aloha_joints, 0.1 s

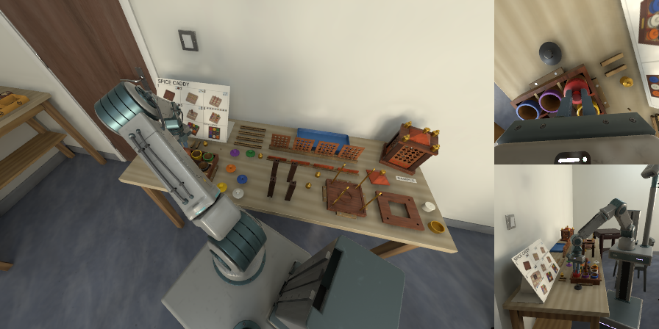R joints 3 51 -32 89 32 50 -47, 585 -234 77, 0 0 -100, 0 -100 0, 16. Torso joints 559. Base. Head -55 52. Camera -33 89 743, 36 -50 -79, -82 -58 0
[0.054, 0.894, -0.558, 1.545, 0.565, 0.872, -0.814, 0.15, 0.559, 0.000, 0.000, 0.000, -0.953, 0.907]

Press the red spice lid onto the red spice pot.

[0.054, 0.896, -0.557, 1.544, 0.566, 0.870, -0.814, 0.28, 0.559, 0.000, 0.000, 0.000, -0.953, 0.907]
